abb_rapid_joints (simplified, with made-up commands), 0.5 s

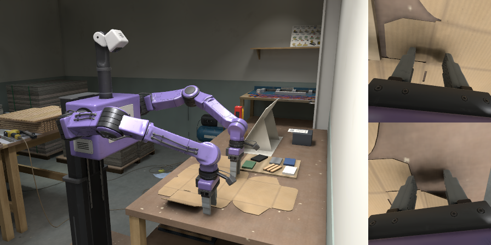R joints 106 20 48 62 107 76 6, 629 -170 23, -1 11 -99, 0 -99 -11, 50. L joints 105 20 49 62 106 76 6, 629 167 22, -1 -10 -99, -1 -99 10, 50. Torso joints 733. Base. Camera 972 -1110 574, -41 88 -23, 91 42 -1
T_ROB_R: MoveAbsJ [106.0,20.4,48.0,62.5,107.0,76.1,5.7], v10, fine, tool0;
T_ROB_R: g_MoveTo 50.3;
T_ROB_L: MoveAbsJ [105.4,20.3,49.0,62.4,105.8,76.5,6.1], v10, fine, tool0;
T_ROB_L: g_MoveTo 50.3;
Set_torso [732.8];
Set_base [0.0,0.0,0.0];

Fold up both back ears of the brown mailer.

T_ROB_R: MoveAbsJ [105.9,20.6,47.9,63.0,106.9,75.2,6.3], v10, fine, tool0;
T_ROB_L: MoveAbsJ [105.5,19.5,48.3,62.4,105.0,76.3,6.9], v10, fine, tool0;
